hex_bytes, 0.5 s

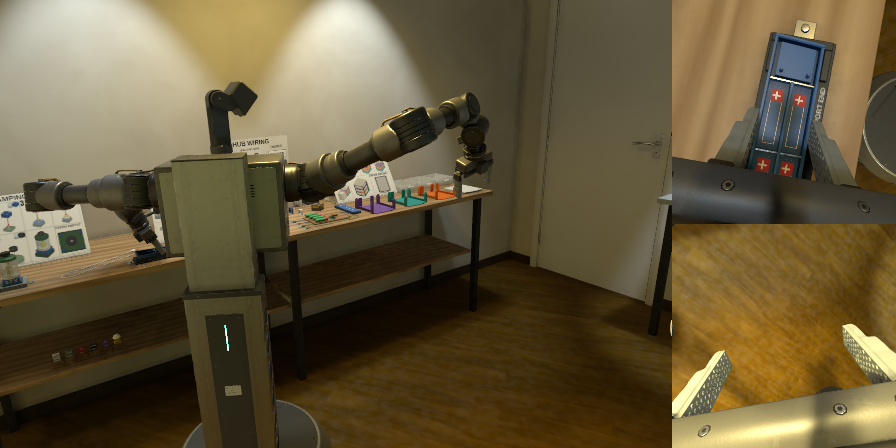R 429 327 1471, 12 90 42, 86 -30 41, 110. L -729 588 1753, 33 88 35, 53 13 -84, 48. Base. Camera 623, -1 28 96, 100 4 0

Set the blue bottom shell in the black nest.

80080080080080080000080F8228567F787B803A6F800800803
